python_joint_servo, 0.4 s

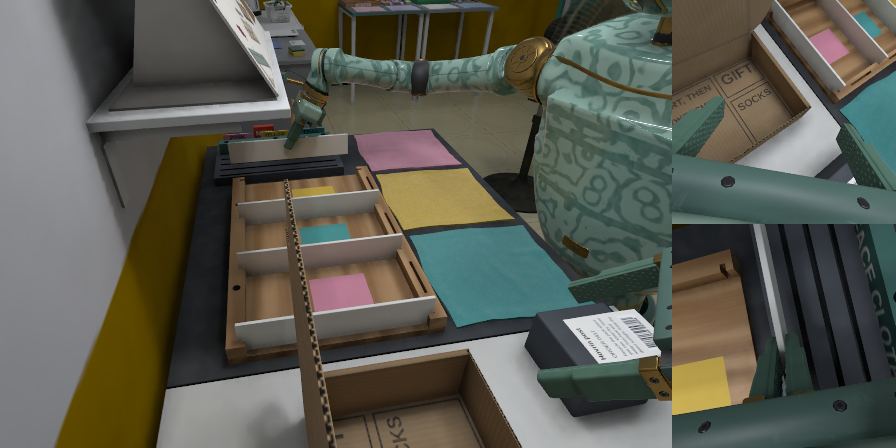R joints 46 71 -18 95 89 -93 54, 578 -534 93, 48 -13 -87, -26 -97 0, 5. L joints 72 40 -11 94 130 -130 21, 601 273 242, 35 -61 -71, -87 -50 1, 110. Torso joints 190. Base. Camera 885 407 522, -35 -75 -57, -91 42 -1
right.servo_j([0.808, 1.238, -0.308, 1.663, 1.561, -1.630, 0.939])
right.gripper.move(0.005)
left.servo_j([1.264, 0.693, -0.192, 1.635, 2.266, -2.263, 0.371])
left.gripper.move(0.110)
torso.move(0.190)
base.move(0.000, 0.000, 0.000)

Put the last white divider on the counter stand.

right.servo_j([0.821, 1.211, -0.370, 1.822, 1.527, -1.690, 1.131])
right.gripper.move(0.000)
